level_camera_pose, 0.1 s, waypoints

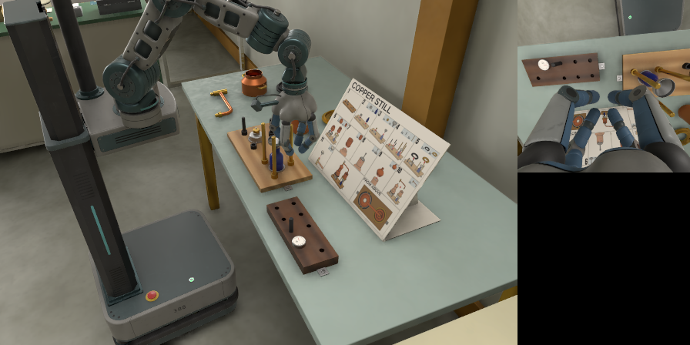R 67 618 938, 0 100 1, 50 -1 87, 27, tips 0 -23 158, 23 0 157, 0 22 157, -22 0 158. Base. Camera 1534, -3 60 80, 100 4 0
R517655485500600501550499587027t500500500i500500500m500500500r500500500 B500500500

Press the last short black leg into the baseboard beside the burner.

R515656471501600500550500587027m500501500
